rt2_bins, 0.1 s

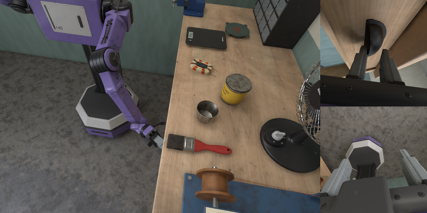R 480 -200 1028, 0 0 -100, 0 -100 0, 94. L 574 549 759, 62 73 30, 0 -37 93, 27. Camera 886 530 1476, -59 -5 -81, -15 99 5

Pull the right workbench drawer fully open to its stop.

0 128 128 128 128 128 128 0 128 128 128 128 128 128 183
